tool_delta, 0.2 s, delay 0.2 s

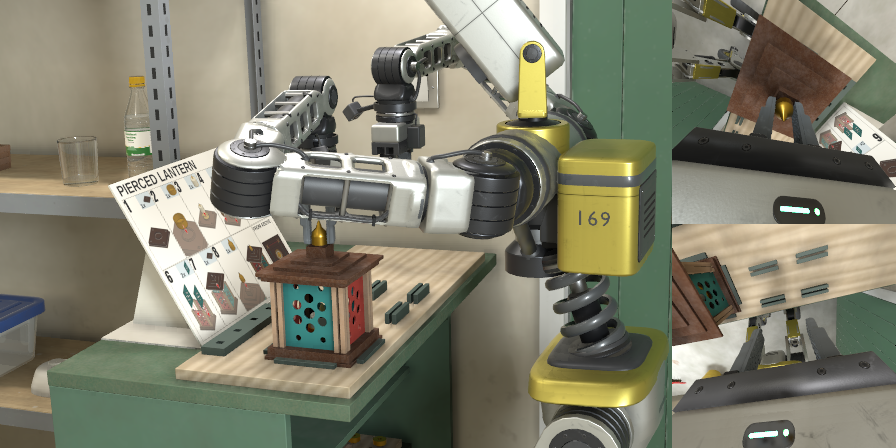R 87 366 1780, 0 100 0, 37 0 93, 59. L -41 391 1612, 0 100 0, -99 0 12, 24. Base. Camera 1440, -1 23 97, 100 4 0

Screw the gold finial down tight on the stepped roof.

R500500500 L500500500500500481515 B500500500
